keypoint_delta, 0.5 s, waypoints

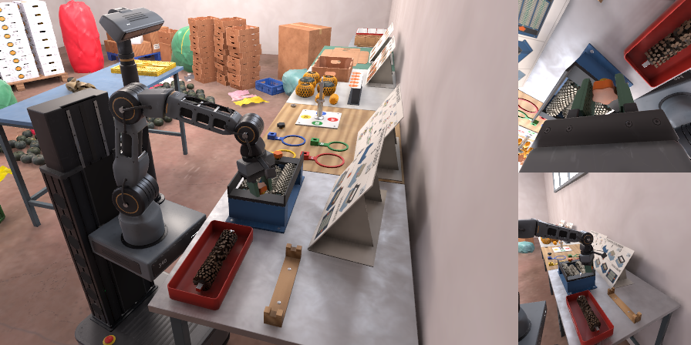R 0 581 901, 16 99 -3, -81 11 -58, 34. Base. Camera 757, 0 51 86, 100 1 0

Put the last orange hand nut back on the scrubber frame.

R508507568429508494499496520 B500500500
